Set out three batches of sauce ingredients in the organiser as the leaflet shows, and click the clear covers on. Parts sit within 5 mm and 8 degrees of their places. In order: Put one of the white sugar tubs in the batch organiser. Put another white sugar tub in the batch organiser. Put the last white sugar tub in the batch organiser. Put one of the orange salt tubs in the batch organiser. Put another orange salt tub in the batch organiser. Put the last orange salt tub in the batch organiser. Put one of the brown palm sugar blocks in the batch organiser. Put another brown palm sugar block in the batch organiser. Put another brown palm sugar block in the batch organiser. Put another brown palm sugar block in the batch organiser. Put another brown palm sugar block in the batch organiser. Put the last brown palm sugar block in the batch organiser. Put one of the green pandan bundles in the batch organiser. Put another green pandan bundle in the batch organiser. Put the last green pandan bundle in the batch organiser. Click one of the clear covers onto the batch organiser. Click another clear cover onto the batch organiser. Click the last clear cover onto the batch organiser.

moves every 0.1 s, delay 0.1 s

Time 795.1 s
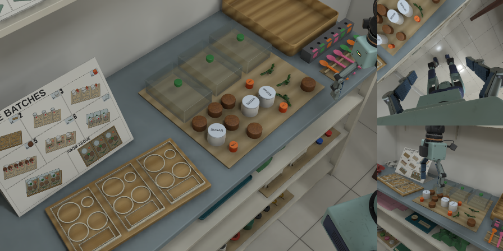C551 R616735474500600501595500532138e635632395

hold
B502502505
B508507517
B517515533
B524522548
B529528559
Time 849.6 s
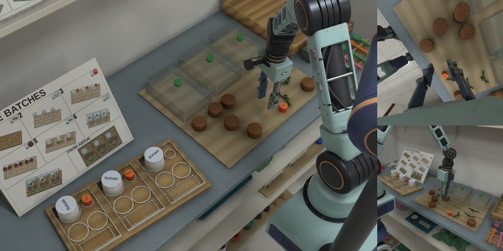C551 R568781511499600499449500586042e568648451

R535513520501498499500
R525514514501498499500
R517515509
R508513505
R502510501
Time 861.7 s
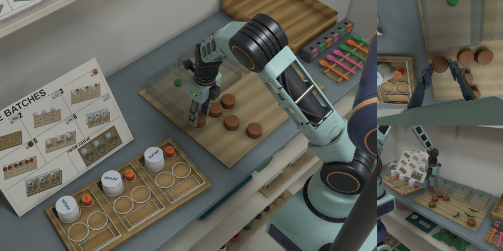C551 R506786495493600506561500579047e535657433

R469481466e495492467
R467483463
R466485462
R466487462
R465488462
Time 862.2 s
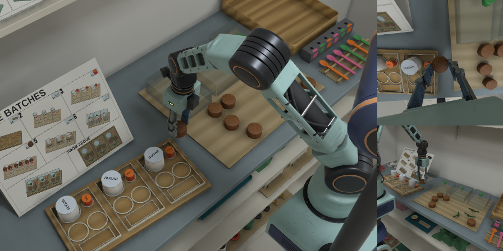C551 R489778476493600506561500579047e533654416

R466489462
R466490462e494503475
R466491461
R465492460
R465492461
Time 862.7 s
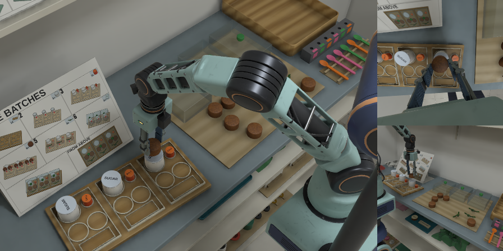C551 R468772453493600506561500579047e531655403

R464493461
R465495460
R465496460e489514480
R465497461
R465499460
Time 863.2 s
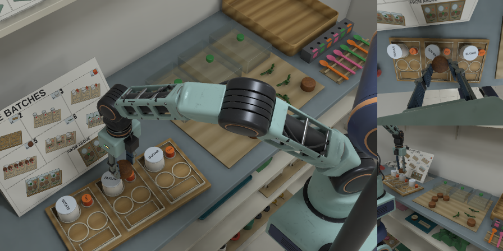C551 R449769431494600506561499579047e525662392

R465501460
R465503461
R465506461
R466511462
R469516465e482533489
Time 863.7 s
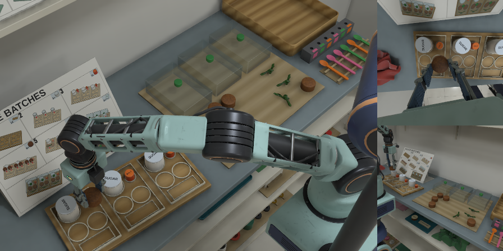C551 R430773410494600506562499579047e516675386

R475524472
R483529480
R492527491
R498522498
R500516500
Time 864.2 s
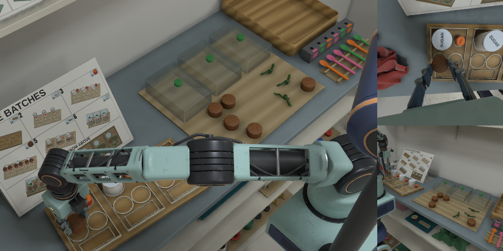C551 R424785403493600506561500579047e510688383

R500510500
R500504500
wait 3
R500500500
hold
hold
R500501500
R500503500
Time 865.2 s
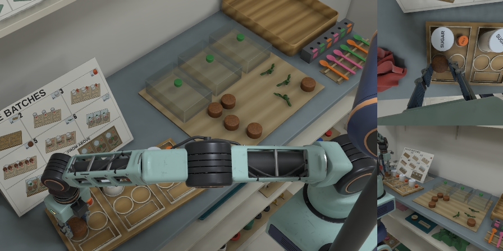C551 R424789403493600505561500579047e510690383

R500507499
R499508499
R499508500
R500507500
R500505500
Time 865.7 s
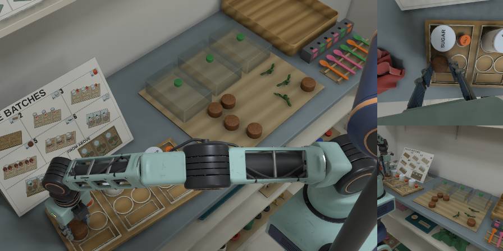C551 R423793402493600505561500579047e509692383

R500502500500500500512
hold
R500501500
hold
hold
hold
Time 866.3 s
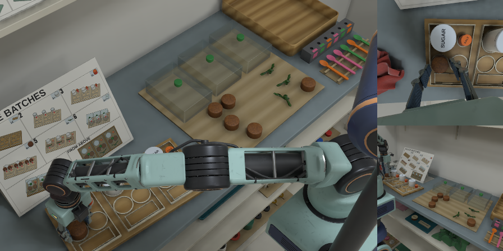C551 R423793402493600505561500579060e509692383

R500496500
R501491501
R502484503
R506479506500499500500
R516480517500497500500
R526486529499496499500
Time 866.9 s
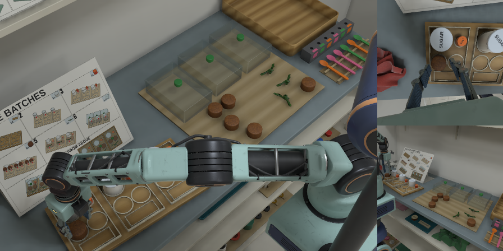C551 R426786405493600505560500580060e512684384

R533491537499495499500e513470511
R535493540500495499500e514472512
R536493538500495499500e513474515
R536495539500494498500e512477518
R536496541500494498500e512479520
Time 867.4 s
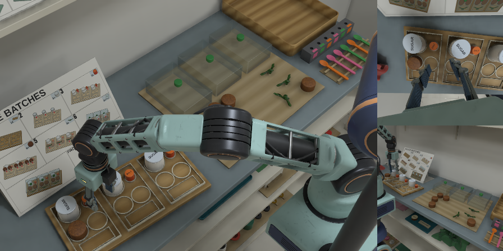C551 R444781425493600504552501585060e520668392

R535497539500494498500e512482520
R536497539500495499500e511484521
R536498539500495499500e511486521
R536498539500495498500e511488522
R535498539499494498500e510489523
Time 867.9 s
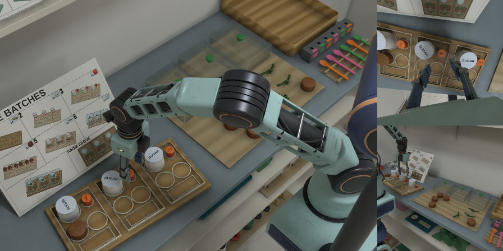C551 R464780447494600502542500591060e527659404

R535499539499494499500
R536500540500495499500
R536500539500495499500
R536499539500494498500
R536500541500494498500
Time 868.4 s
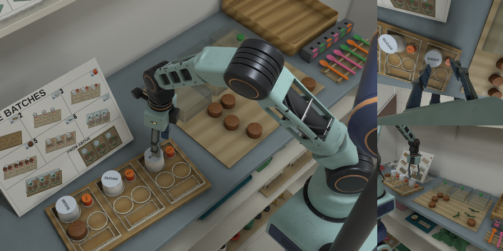C551 R484780468496600501532501595060e533654418

R536501540500495499500e508499522
R536501539500495499500
R536501539500494499500
R535501540500494499500
R535502540500495499500
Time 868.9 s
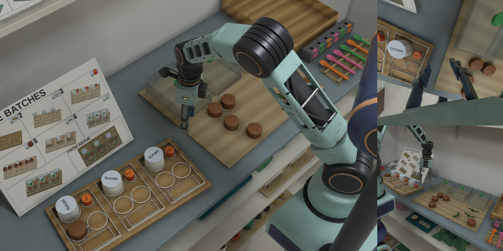C551 R503780490497600500522501598060e538654432

R536503540500495499500
R537504539500494499500e507507525
R536505539501494499500
R534506538501495499500
R531507535500495499500
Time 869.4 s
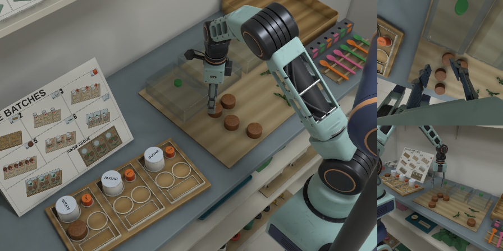C551 R523782512499600500511500599060e543658447

R526508529500496499500
R519510521501497500500
R513512513501498500500
R506511507
R501509502
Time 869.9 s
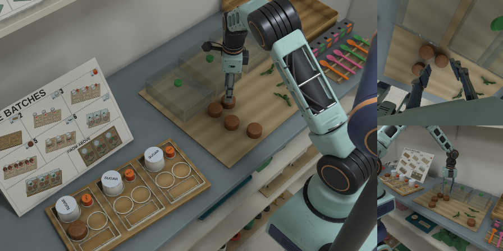C551 R535787524500600500505500600060e546664457

hold
hold
R500500500
hold
hold
hold
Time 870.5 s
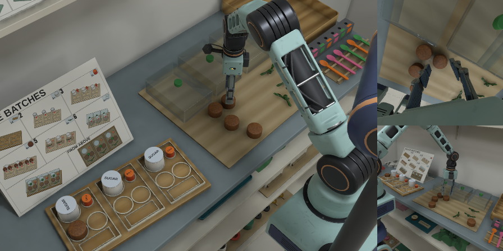C551 R534789524500600500505500600060e545664457

R501504500
R501509501
R501513500
R501515500
R501513500
R500507500
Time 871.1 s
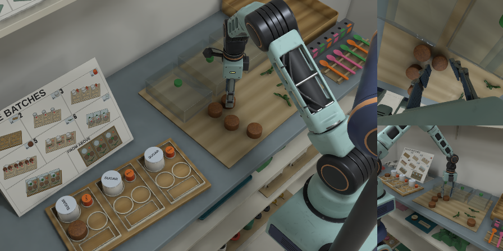C551 R535795524500600500505500600060e545667460

R500503500
R500501500
hold
R500500500500500500484
hold
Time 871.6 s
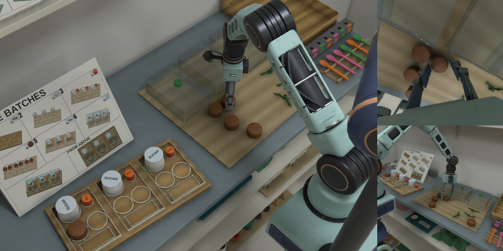C551 R535796524500600500505500600059e545668460

hold
hold
hold
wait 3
R500496500e497499496
R500490500
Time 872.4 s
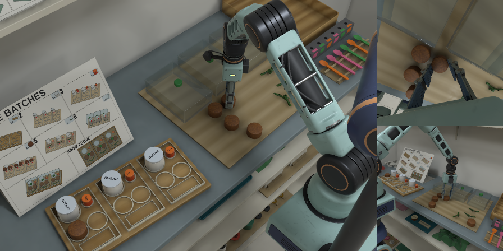C551 R535796524500600500505500600048e544668460

R499480499
R498472498
R491466491
R483466481
R474471471500499500500
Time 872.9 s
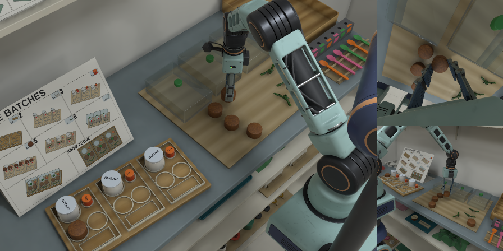C551 R531781520500600500505500600048e546659451

R468478463
R464485460499499499500
R464488459499499499500e491491471
R464491459499499500500e492492472
R464493460e494493474
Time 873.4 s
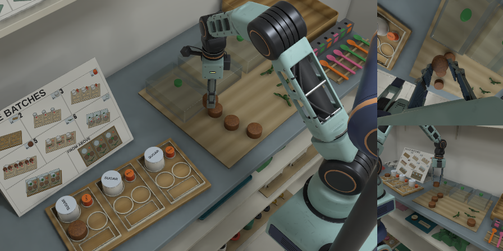C551 R512772498500600500503500600048e543652434

R464494459500499500500e494495476
R464495458e494497476
R464497459500499500500e493499478
R463498459499498501500e492501479
R463498459
